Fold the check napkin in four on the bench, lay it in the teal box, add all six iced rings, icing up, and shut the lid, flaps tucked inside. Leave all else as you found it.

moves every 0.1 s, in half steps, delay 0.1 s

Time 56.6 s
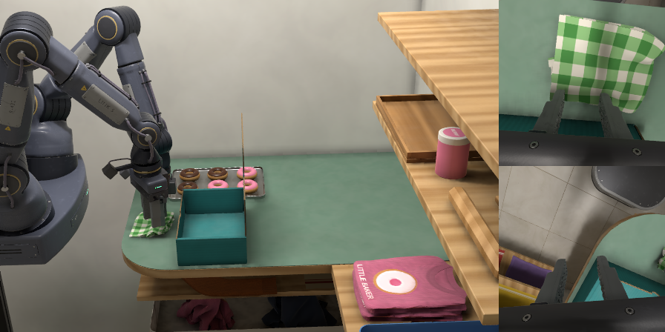C526 R437706603500600500449500586035e386590585 L434740665500600499498501600040e413609685

L471464580472500500500
L470478582472500500500
L474486567477500499500
L483490548483500499500
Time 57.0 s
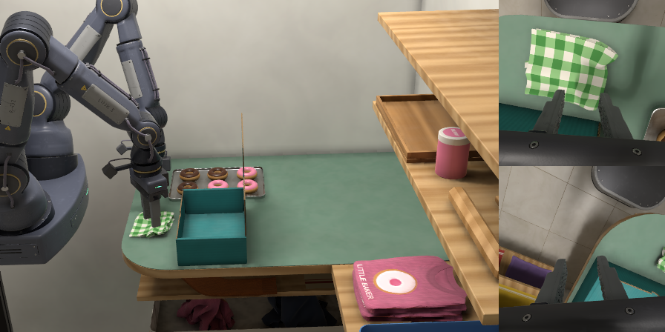C526 R437706604500600500449500586035e386590585 L428733681500598480498520598040e409604714

L491494523
hold
L498500499
hold
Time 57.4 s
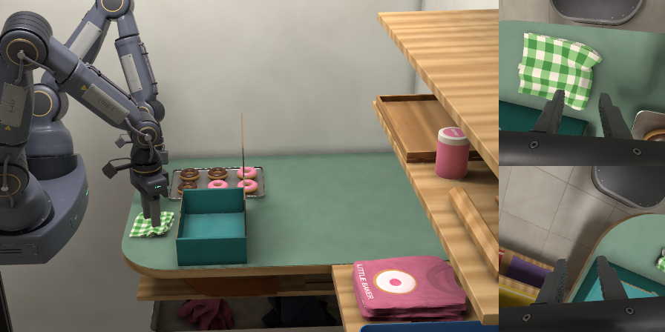C526 R437706604500600500449500586035e386590585 L427732686501597475499526597040e405605727

hold
hold
L498516496500506500500
L501534490499514502500
L500546487499516502500
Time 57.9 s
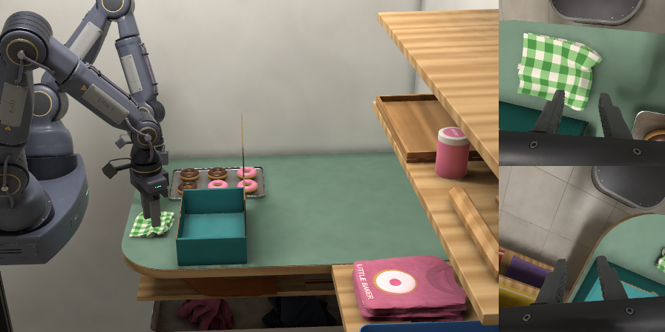C526 R437706604500600500449500586035e386590585 L427733686500597475500525597040e407605727

L500544487500514500500
L496538489
L496530492
L498522493
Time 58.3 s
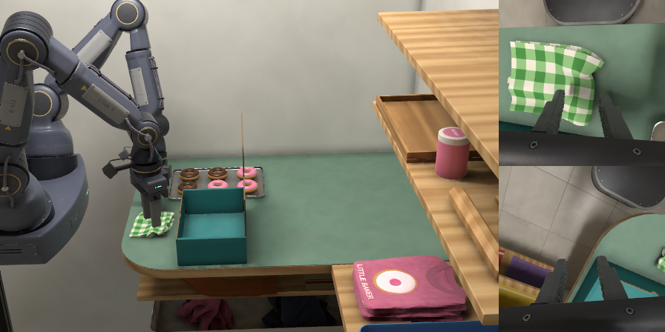C526 R437706604500600500449500586035e386590585 L427743683497597474509526596040e416613724

L500518494
L500510497
L497504500
hold
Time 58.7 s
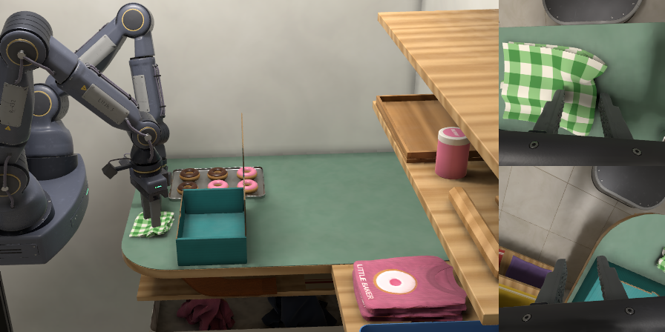C526 R437706604500600500449500586035e386590585 L427747682497597474509526596040e419616721

L497498500500502500460
hold
hold
hold
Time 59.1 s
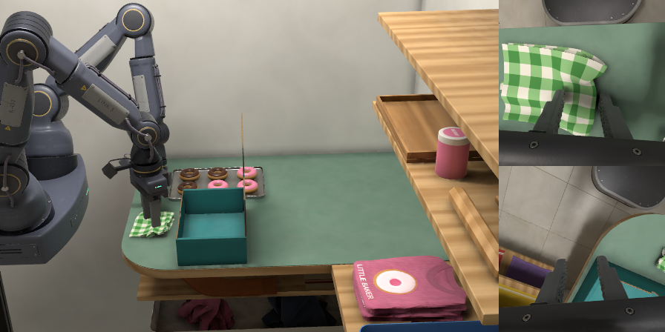C526 R437706604500600500449500586035e386590585 L427747682497597475510526596040e419616721

hold
hold
hold
hold
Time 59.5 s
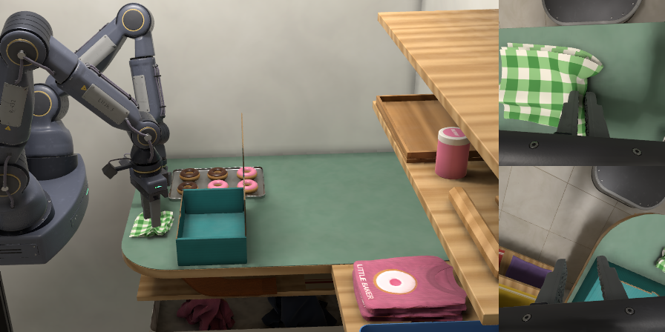C526 R437706604500600500449500586035e386590585 L427747682497597474510526596002e419616721

L498496499
L498472493504500498500
L496442486510500498500
L496412481514500499500
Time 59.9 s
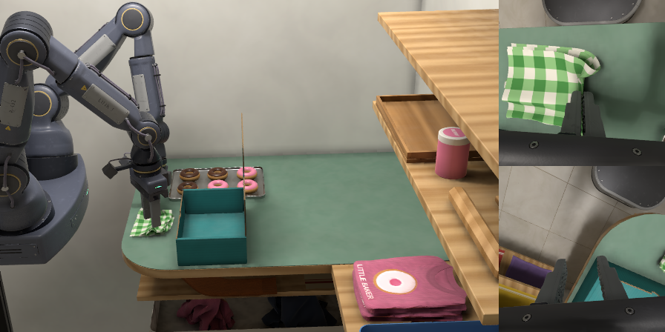C526 R437706604500600500449500586035e386590585 L427745681497597475510525596002e418614720

L495398478516500500500
L497390476517500499500e412428477
L497392476517500499500
L502390473518500497500
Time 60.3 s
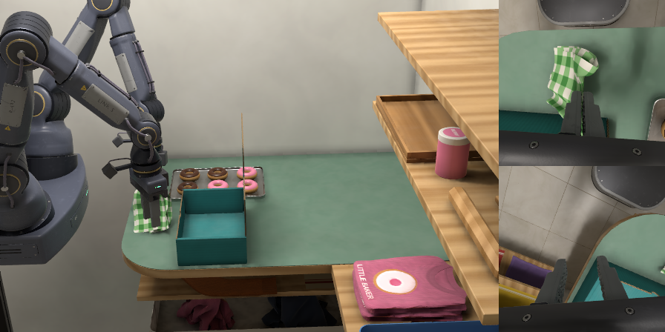C526 R437706604500600500449500586035e386590585 L426725677499599486510514599002e402598713

L507396470517498499500
L531412458514496499500
L555428444510496501500
L574456434507494501500
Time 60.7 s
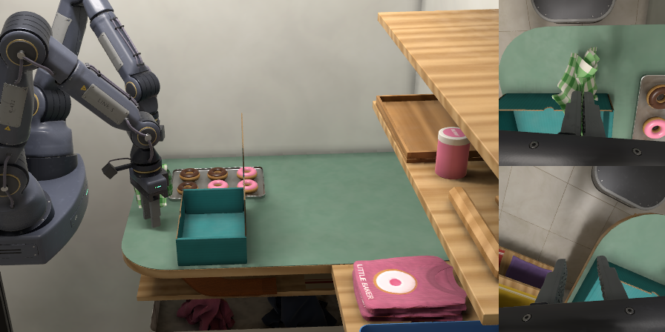C526 R437706604500600500449500586035e386590585 L429703670500600497508502600002e388590711

L583480434503494500500
L588492433500494500500
L588494436498492499500
L590494434498492499500
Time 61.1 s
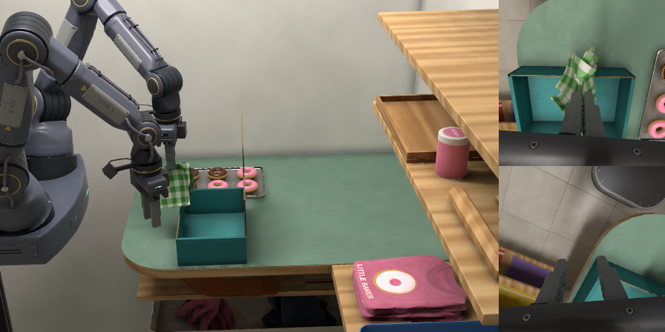C526 R437706604500600500449500586035e386590585 L446697656499600501504499600002e398595700

L588494436498494499500
L570496449498494499500
L547496466
L521496484500498497500
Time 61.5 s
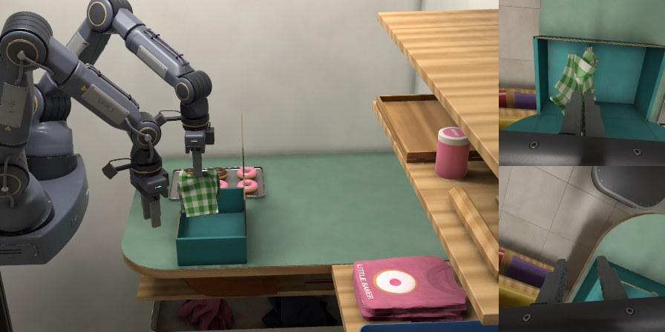C526 R437706603500600500449500586035e386590585 L464696643499600500499500600002e409605689

L505498497
hold
hold
hold
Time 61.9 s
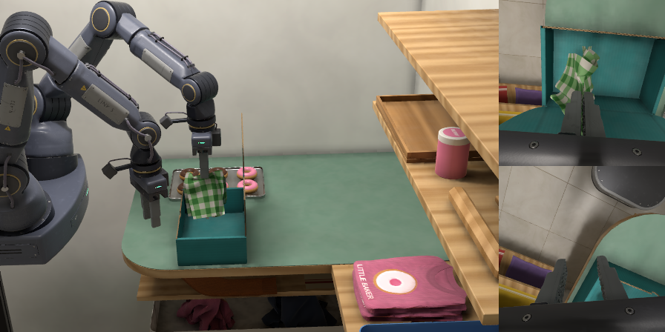C526 R437706604500600500449500586035e386590585 L467696641500600500498500600002e411606687

hold
hold
L497498503
hold
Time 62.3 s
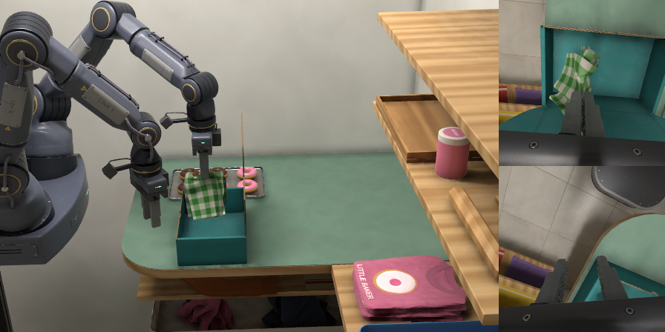C526 R437706604500600500449500586035e386590585 L467696641500600500498500600002e411606687

hold
L499498502
hold
hold
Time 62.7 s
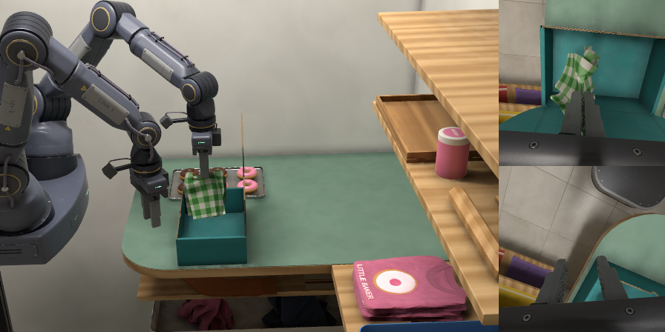C526 R437706604500600500449500586035e386590585 L467696641500600500498500600002e410606687

hold
L501526496
L505556491497500500500
L509584489
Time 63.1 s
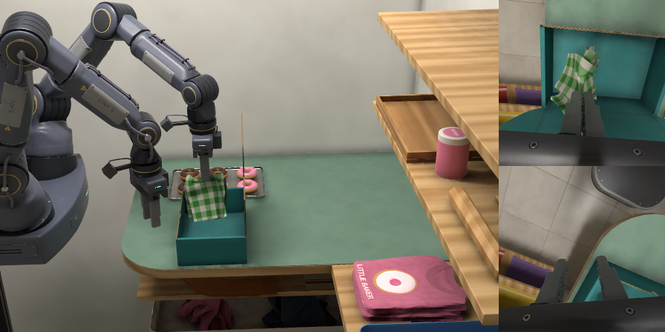C526 R437706604500600500449500586035e386590585 L467700641500600500498500600002e411607686

L508594491494500500500
L503588505491500498500
L501574524488500498500
L499558541490500499500
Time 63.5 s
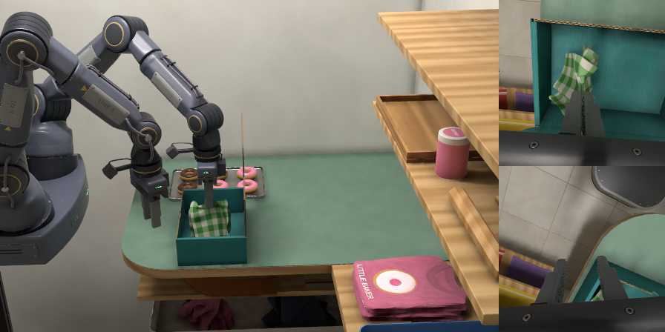C526 R437706603500600500449500586035e386590585 L469718640500600495499505600002e418615684

L497552550493500499500
L497550556
L498548558497500500500
L498548558
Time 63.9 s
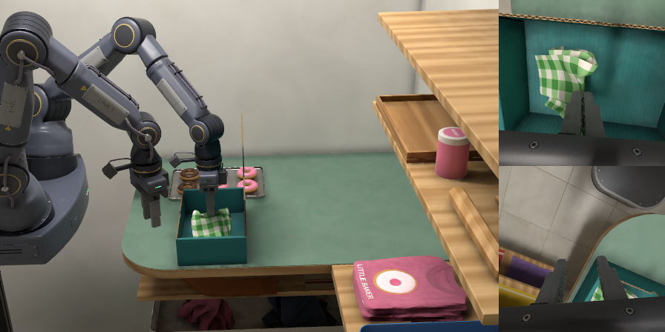C526 R437706604500600500449500586035e386590585 L469729650500600491499509600002e422618691

L496548557
L496548554498500499500
L497548553
L498542546
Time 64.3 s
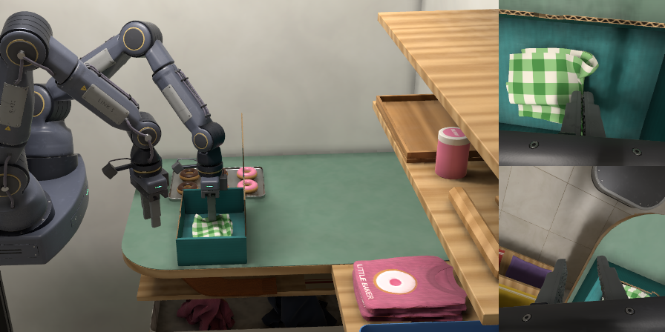C526 R437706604500600500449500586035e386590585 L469740662500599489499510599002e425622697

L497532534500500500518
L499516520
L499504507
L499498502
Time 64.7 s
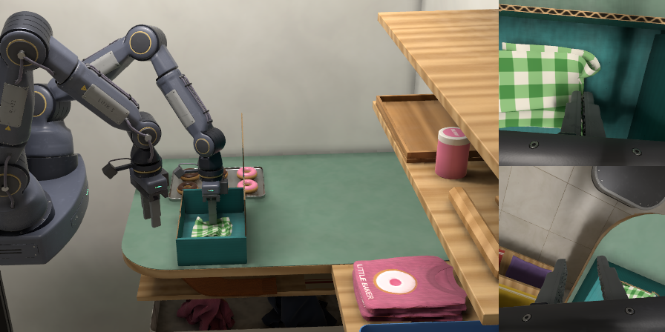C526 R437706604500600500449500586035e386590585 L469746668500599489499511599002e428626701

hold
hold
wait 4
L498498499
hold
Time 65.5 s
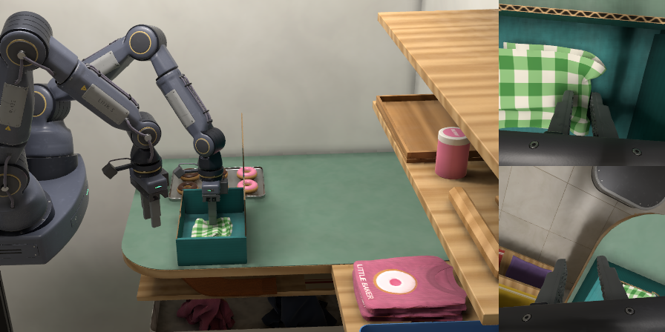C526 R437706604500600500449500586035e386590585 L469745668500599489499511599020e428626701

hold
hold
L497498516
L498492530
L498476533
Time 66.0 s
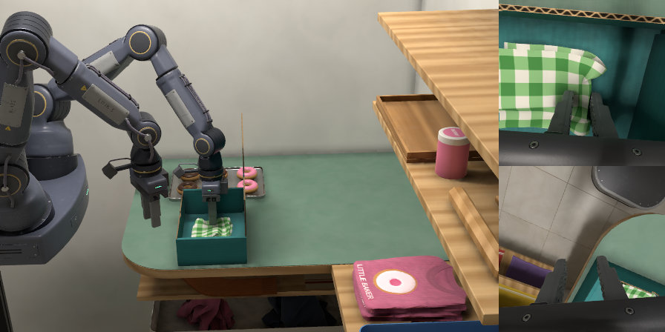C526 R437706604500600500449500586035e386590585 L469745669500599489499511599020e428625702

L496458523
L492434512503504500500
L489418504506508500500
L483414499511516499500
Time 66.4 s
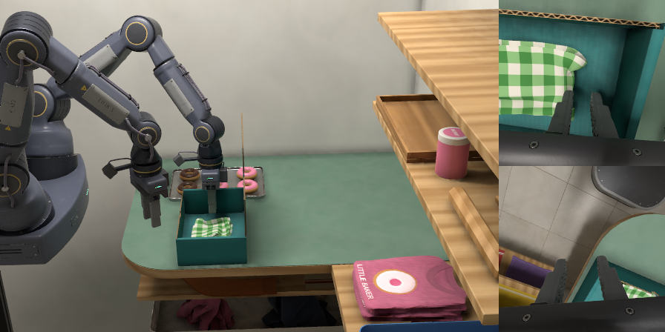C526 R437706604500600500449500586035e386590585 L468737674500599490500510599020e424619706

L480422499514524499500
L482444500513520500500
L487464502508514499500e484482500
L493484502
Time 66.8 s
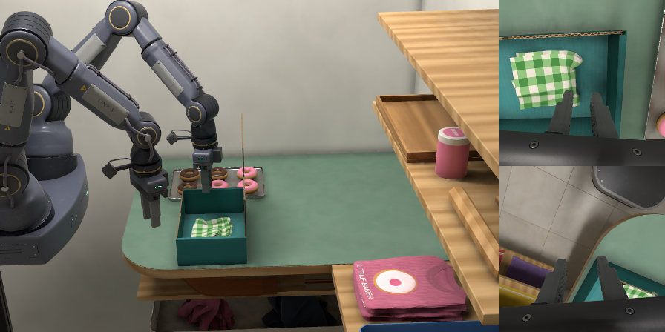C526 R437706604500600500449500586035e386590585 L465722674500600498513502599020e416609704

L497494500502502501500
hold
hold
L498500527498508496540
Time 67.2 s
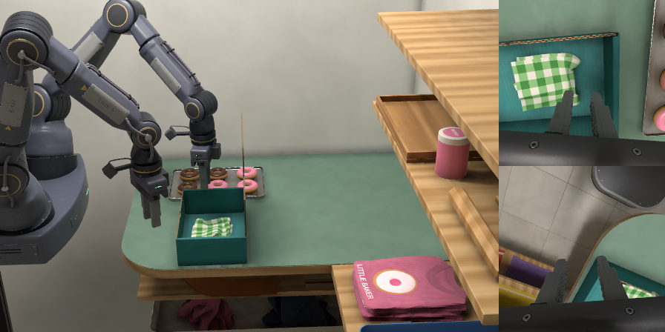C526 R437706604500600500449500586035e386590585 L464720674500600500516500599020e415608705

L495504559496516492540
L494506587495524488540
L493506599493528486540
L497506605493530486540
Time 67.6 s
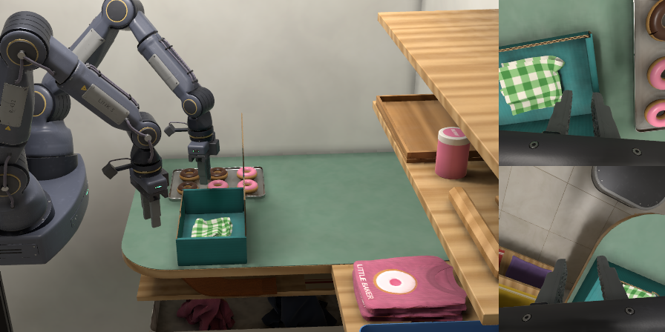C526 R437706604500600500449500586035e386590585 L464721684505600498526501597030e412607713

L506508605494532485534
L520508603496532486500
L531510600495530488500
L546512597495528488500
